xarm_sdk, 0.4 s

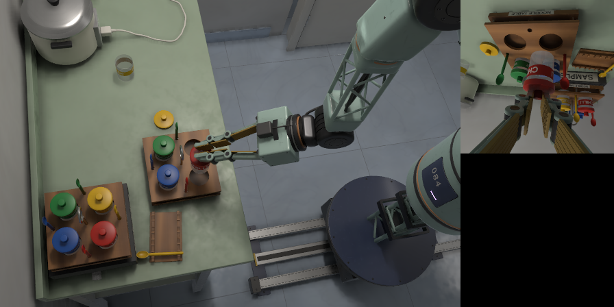R 817 -162 193, 83 -16 -53, 19 98 0, 15. Camera 966 273 1267, -18 -36 -92, -97 20 12
arm.set_servo_cartesian([817.3, -162.5, 193.3, -179.8, 58.2, 169.2])
arm.set_gripper_position(75)

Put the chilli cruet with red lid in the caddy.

arm.set_servo_cartesian([821.9, -147.0, 153.6, -179.7, 58.1, 169.7])
arm.set_gripper_position(40)
